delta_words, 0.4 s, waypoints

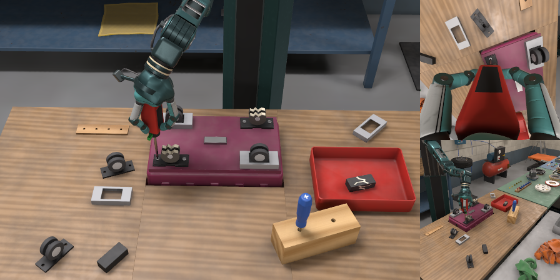R -139 906 939, -4 100 -1, 78 3 62, 34, tips 0 -30 150, 25 15 150, -15 9 150. Base. Camera 1096, -1 72 70, 100 1 0

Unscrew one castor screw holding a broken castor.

R down 11 away 1 tipaway 1 close 3t500543472i452470453m543475457 B500500500
